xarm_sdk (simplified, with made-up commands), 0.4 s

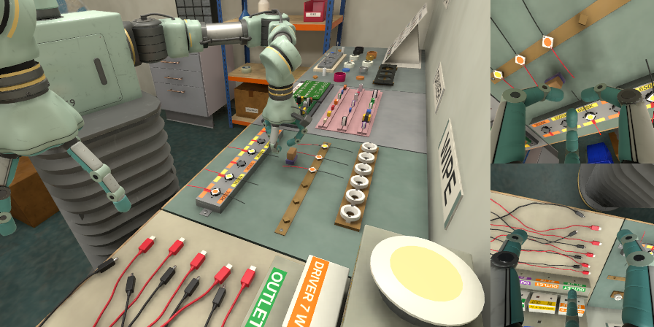R 433 -132 224, 0 0 -100, 0 100 0, 142, tips 0 -82 147, 71 41 147, -71 41 147. L 403 361 69, -2 6 -100, 36 -93 -6, 30, tips 0 23 133, 20 -11 133, -20 -12 132. Base. Camera 837 -156 470, -62 55 -56, 69 72 -6
right.set_servo_cartesian([433.1, -131.9, 223.6, 180.0, -0.2, 179.8])
right.set_gripper_position(850)
right.move_thumb(0.0, -81.8, 146.7)
right.move_index(70.7, 40.8, 146.7)
right.move_middle(-70.7, 40.8, 146.7)
left.set_servo_cartesian([402.5, 361.1, 69.0, -176.3, 0.0, 21.1])
left.set_gripper_position(178)
left.move_thumb(0.0, 23.0, 132.8)
left.move_index(19.9, -11.2, 133.0)
left.move_middle(-19.6, -11.8, 132.4)
base.move(0.0, 0.0, 0.0)

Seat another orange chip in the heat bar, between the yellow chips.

right.set_servo_cartesian([433.0, -131.9, 223.6, 179.9, -0.2, 179.8])
left.set_servo_cartesian([482.4, 391.0, 61.7, -178.3, -0.2, 21.2])
left.set_gripper_position(180)
left.move_thumb(0.0, 22.3, 132.9)
left.move_index(19.3, -11.4, 133.1)
left.move_middle(-19.7, -12.0, 132.4)
base.move(0.0, 0.1, 0.0)
